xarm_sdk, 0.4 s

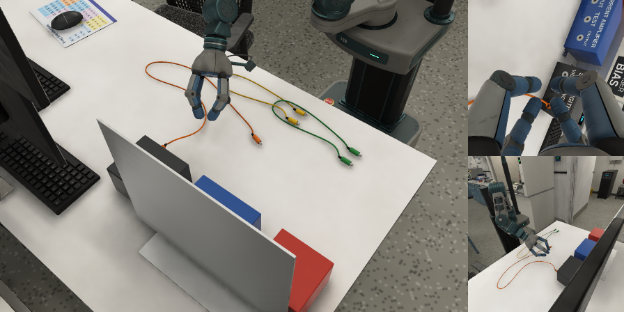R 703 -83 94, 67 39 -64, 75 -31 59, 25, tips 0 -22 157, 22 0 157, 0 22 158, -22 0 158. Camera 1213 536 994, -41 -42 -81, -68 73 -4
arm.set_servo_cartesian([702.6, -83.1, 93.7, 137.2, -29.4, 92.1])
arm.set_gripper_position(131)
arm.move_thumb(0.0, -21.9, 157.4)
arm.move_index(21.8, 0.0, 157.3)
arm.move_middle(0.0, 21.8, 157.7)
arm.move_ring(-21.9, 0.0, 157.7)

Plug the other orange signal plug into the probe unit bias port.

arm.set_servo_cartesian([677.3, -61.4, 88.4, 142.9, -26.7, 106.1])
arm.set_gripper_position(132)
arm.move_index(21.5, 0.0, 157.3)
arm.move_middle(0.0, 21.9, 157.6)
arm.move_ring(-21.4, 0.0, 156.9)
